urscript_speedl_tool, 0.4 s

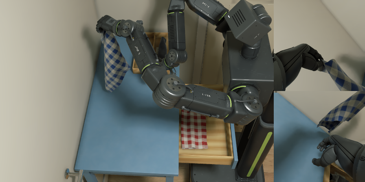R 3 1232 1000, 0 100 0, -97 0 23, 34, tips 13 16 104, 18 62 105, 4 63 105, -10 63 102, -23 65 92. L -210 910 1039, -43 83 36, 64 56 -53, 0, tips 13 -38 102, 18 -48 105, 3 -47 104, -11 -43 102, -23 -45 92. Base. Camera 2154, -6 79 60, 100 8 0

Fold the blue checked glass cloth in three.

speedl(in_tool([0.000, 0.001, 0.000, 0.00, 0.00, 0.00]), a=5) # right
rq_move(149) # right
set_thumb([0.000, 0.000, 0.000]) # right
set_index([0.000, 0.000, 0.000]) # right
set_middle([0.000, 0.000, 0.000]) # right
set_ring([0.000, 0.000, 0.000]) # right
set_little([0.000, 0.000, 0.000]) # right
speedl(in_tool([0.019, -0.006, 0.004, -0.01, 0.02, 0.03]), a=5) # left
rq_move(255) # left
set_thumb([0.000, 0.000, 0.000]) # left
set_index([0.000, 0.000, 0.000]) # left
set_middle([0.000, 0.000, 0.000]) # left
set_ring([0.000, 0.000, 0.000]) # left
set_little([0.000, 0.000, 0.000]) # left
set_base([0.003, -0.001, 0.035])
